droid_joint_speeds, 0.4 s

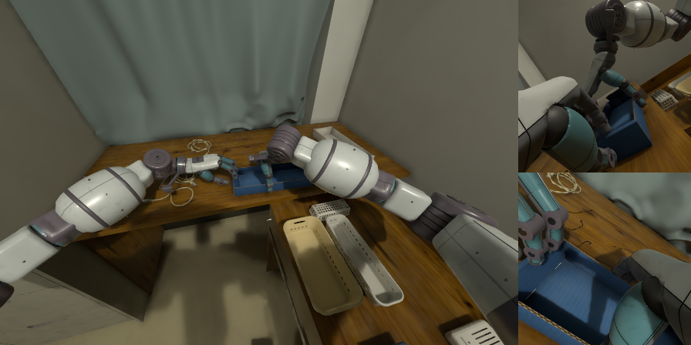R joints 85 41 -58 110 40 -84 52, 759 -120 127, -3 0 -100, 100 8 -3, 119, tips 21 -5 153, 30 136 147, 6 135 152. L joints 83 43 -60 91 126 -45 -68, 757 31 147, 11 -58 -80, -12 80 -59, 22, tips 21 -39 153, 30 -81 154, 5 -82 154. Torso joints 410. Base. Head -9 40. Camera 225 -13 612, 76 -11 -64, -15 -99 0

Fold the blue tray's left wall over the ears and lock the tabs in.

[0.00, 0.00, 0.00, 0.00, 0.00, 0.00, 0.00, 0.11, 0.000, 0.000, 0.000, 0.000, 0.000, 0.000, 0.000, 0.000, 0.000, 0.02, 0.00, -0.04, -0.01, 0.04, 0.02, -0.03, 0.94, 0.000, 0.000, 0.000, 0.000, 0.007, 0.000, -0.001, 0.010, 0.000, -0.002, 0.000, 0.000, 0.000, 0.00, 0.00]
